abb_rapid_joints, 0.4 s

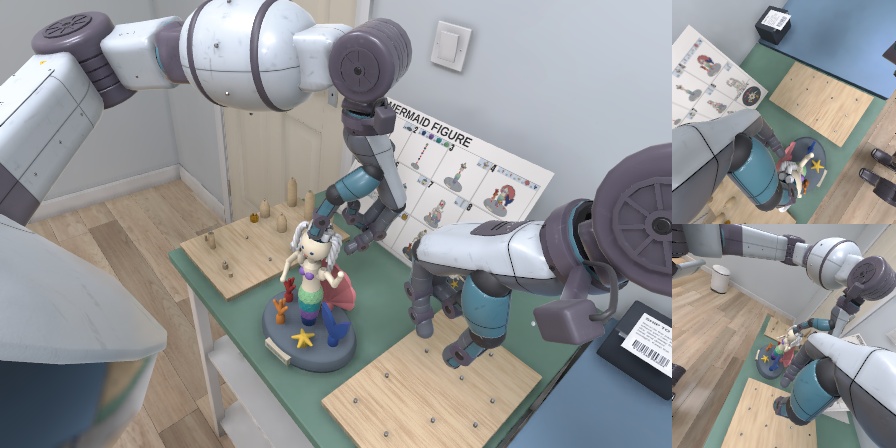R joints 149 55 -88 128 116 -62 -4, 517 -59 272, 0 -2 -100, 19 98 -2, 8, tips 21 38 153, 23 78 155, 9 54 92. L joints 142 51 -88 115 104 -96 42, 586 166 222, -51 23 -83, -76 34 56, 29, tips 20 -23 153, 22 -91 155, 9 -54 93. Torso joints 292. Camera 239 -167 609, 57 56 -60, 74 -67 8
T_ROB_R: MoveAbsJ [149.4,55.2,-88.4,128.4,116.5,-62.0,-4.4], vmax, fine, tool0;
T_ROB_R: g_MoveTo 7.5;
T_ROB_R: Set_thumb [21.3,38.4,153.0];
T_ROB_R: Set_index [23.3,78.4,155.1];
T_ROB_R: Set_middle [8.9,54.3,92.4];
T_ROB_L: MoveAbsJ [142.3,50.6,-88.2,115.5,104.1,-96.4,41.8], vmax, fine, tool0;
T_ROB_L: g_MoveTo 29.0;
T_ROB_L: Set_thumb [20.5,-23.2,152.8];
T_ROB_L: Set_index [21.9,-91.0,154.6];
T_ROB_L: Set_middle [8.7,-54.2,92.9];
Set_torso [292.2];

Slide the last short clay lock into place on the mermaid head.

T_ROB_R: MoveAbsJ [149.3,55.1,-88.6,128.3,116.4,-62.0,-4.5], vmax, fine, tool0;
T_ROB_R: g_MoveTo 7.6;
T_ROB_R: Set_thumb [21.3,38.3,153.0];
T_ROB_R: Set_index [23.2,78.5,155.1];
T_ROB_R: Set_middle [8.9,54.3,92.5];
T_ROB_L: MoveAbsJ [142.1,50.8,-89.6,115.8,103.4,-95.0,41.6], vmax, fine, tool0;
T_ROB_L: g_MoveTo 18.3;
T_ROB_L: Set_thumb [21.2,-28.5,153.1];
T_ROB_L: Set_index [21.8,-91.2,154.5];
T_ROB_L: Set_middle [8.7,-54.7,92.7];
